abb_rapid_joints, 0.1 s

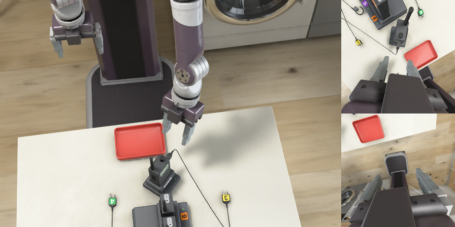R joints -22 18 24 119 0 19 22, 342 -76 264, 0 0 -100, 0 -100 0, 94. L joints 1 51 28 75 48 17 -86, 552 152 142, 25 -21 -95, -64 -77 0, 50. Torso joints 883. Camera 1241 127 1455, -50 1 -87, 9 100 -4
T_ROB_R: MoveAbsJ [-22.0,17.7,24.1,119.0,-0.2,19.2,22.2], vmax, fine, tool0;
T_ROB_R: g_MoveTo 94.0;
T_ROB_L: MoveAbsJ [1.3,50.8,28.2,75.1,48.1,16.8,-86.0], vmax, fine, tool0;
T_ROB_L: g_MoveTo 50.0;
Set_torso [883.0];

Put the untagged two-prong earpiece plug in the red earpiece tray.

T_ROB_R: MoveAbsJ [-22.0,17.7,24.1,119.1,-0.1,19.1,22.1], vmax, fine, tool0;
T_ROB_L: MoveAbsJ [1.1,51.1,30.6,72.4,51.4,16.6,-90.0], vmax, fine, tool0;
